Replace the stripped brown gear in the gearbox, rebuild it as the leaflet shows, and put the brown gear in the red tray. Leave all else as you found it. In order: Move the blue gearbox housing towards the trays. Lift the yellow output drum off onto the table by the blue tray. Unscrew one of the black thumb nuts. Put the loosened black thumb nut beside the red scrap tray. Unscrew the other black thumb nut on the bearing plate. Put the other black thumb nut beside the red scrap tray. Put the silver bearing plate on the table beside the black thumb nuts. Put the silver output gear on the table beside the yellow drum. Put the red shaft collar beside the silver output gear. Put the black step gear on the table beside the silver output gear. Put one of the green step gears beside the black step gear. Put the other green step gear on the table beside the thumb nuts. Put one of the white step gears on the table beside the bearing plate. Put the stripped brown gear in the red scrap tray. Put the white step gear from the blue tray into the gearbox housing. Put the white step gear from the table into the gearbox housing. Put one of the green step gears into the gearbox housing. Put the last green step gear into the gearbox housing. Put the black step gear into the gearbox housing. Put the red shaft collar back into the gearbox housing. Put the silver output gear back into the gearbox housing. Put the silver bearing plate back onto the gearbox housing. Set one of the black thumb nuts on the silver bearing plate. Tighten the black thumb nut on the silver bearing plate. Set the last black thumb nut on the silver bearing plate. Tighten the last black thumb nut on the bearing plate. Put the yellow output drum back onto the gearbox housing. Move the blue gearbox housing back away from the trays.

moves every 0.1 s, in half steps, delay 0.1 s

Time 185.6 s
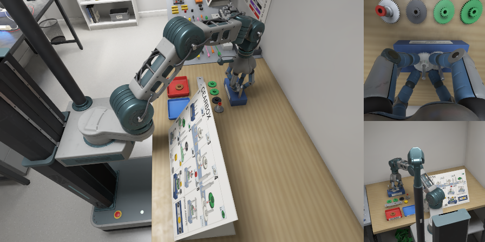C553 R555655418500600500564500577031t500475657i525500657m500525657r475500657e496575380

R498450500
R493458507
R482470514
R465484530
R447496546
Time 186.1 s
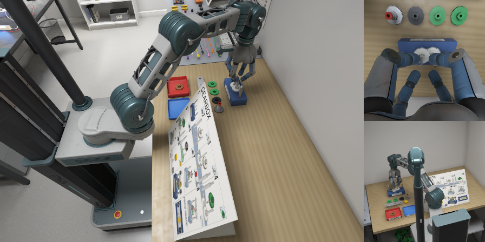C553 R553644420500600500564500577031t500475657i525500657m500525657r475500657e493572381

R434502558e468490516
R429508563
R434530554
R443552549
R454572540
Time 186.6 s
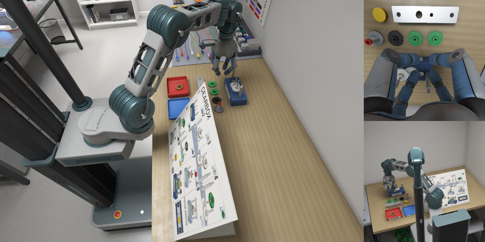C553 R537646434500600500564500577031t500475657i525500657m500525657r475500657e485569385

R465578530
R478568519
R489552509
R496528502
R498510500
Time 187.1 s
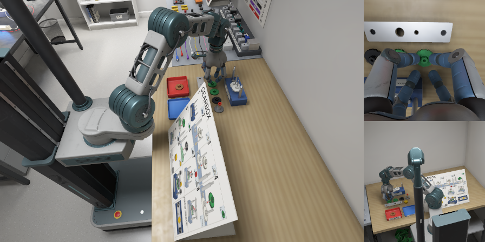C553 R529664441500600499564500577031t500475657i525500657m500525657r475500657e485572391

hold
hold
R500514498
R500528498
R500528500
